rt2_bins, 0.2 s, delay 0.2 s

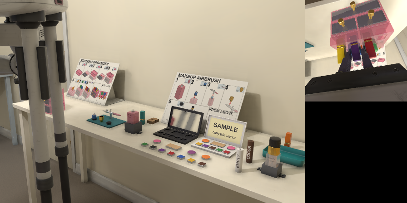R 672 50 981, 53 -46 -71, 66 75 0, 28. Base. Camera -1147 -452 1364, 96 -8 -27, -8 -100 1

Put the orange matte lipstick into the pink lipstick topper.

0 118 137 142 128 128 128 190 128 128 128
